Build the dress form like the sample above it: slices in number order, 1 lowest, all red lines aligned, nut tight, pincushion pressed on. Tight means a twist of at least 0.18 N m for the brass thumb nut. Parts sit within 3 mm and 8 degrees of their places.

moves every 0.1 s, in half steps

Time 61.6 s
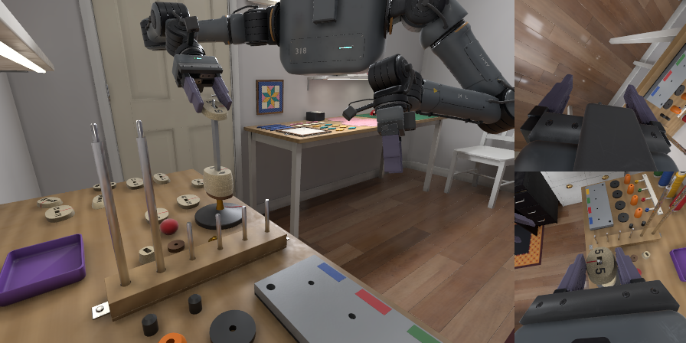C518 R484513393541567438417500445052e422460503 L580549392502593465449471419094e663521426

R500554500
R500576500500502500505
R500588503
R499590501
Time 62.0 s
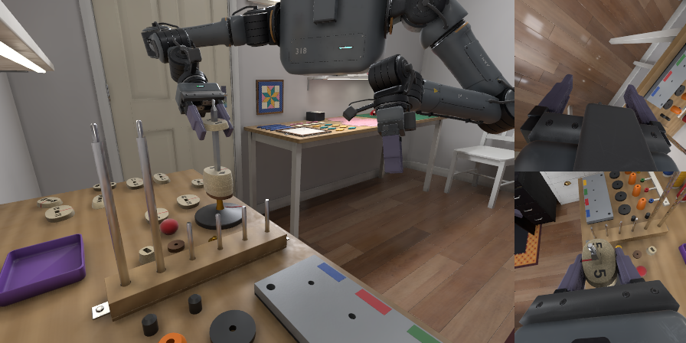C518 R484529393541567438416500445052e422466502 L580549392502593465449471419094e663521426

R499578501500500500505e506526489
R500566500e504518487
R500550500e504516490
R500536500e504518496
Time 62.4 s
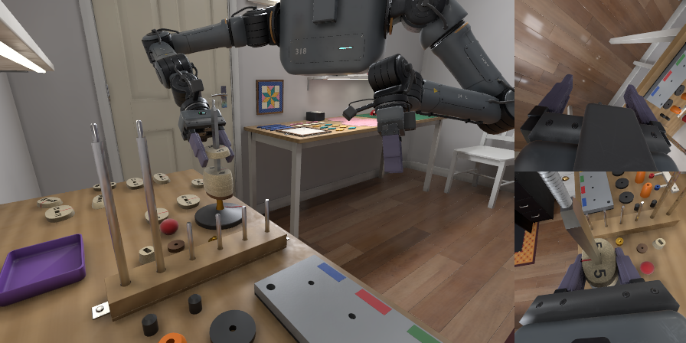C518 R484543393541567438416500445051e423471500 L580549392502593464449471419094e663521426

R499522501e503510497
R500510500501500499516e500500497
Re500500497
R500502500501500501500
